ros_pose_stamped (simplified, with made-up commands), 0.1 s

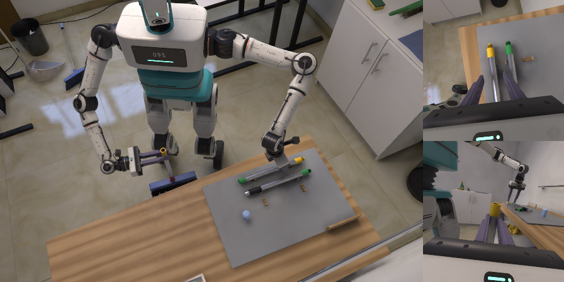R 362 8 51, -34 94 0, 94 34 0, 21. L 355 523 64, -16 30 -94, 89 46 0, 56. Base. Camera 985 326 1309, -49 -8 -87, -12 99 -3
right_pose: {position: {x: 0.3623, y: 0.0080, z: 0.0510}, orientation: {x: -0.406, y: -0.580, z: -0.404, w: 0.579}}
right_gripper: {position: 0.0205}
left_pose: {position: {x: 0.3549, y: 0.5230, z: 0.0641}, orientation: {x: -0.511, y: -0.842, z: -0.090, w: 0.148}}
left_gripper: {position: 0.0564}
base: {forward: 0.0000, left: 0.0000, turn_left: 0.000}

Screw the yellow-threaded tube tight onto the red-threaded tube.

right_pose: {position: {x: 0.3622, y: 0.0081, z: 0.0516}, orientation: {x: -0.406, y: -0.580, z: -0.404, w: 0.579}}
right_gripper: {position: 0.0000}
left_pose: {position: {x: 0.3544, y: 0.5238, z: 0.0611}, orientation: {x: -0.512, y: -0.841, z: -0.090, w: 0.147}}
base: {forward: 0.0001, left: 0.0002, turn_left: 0.000}
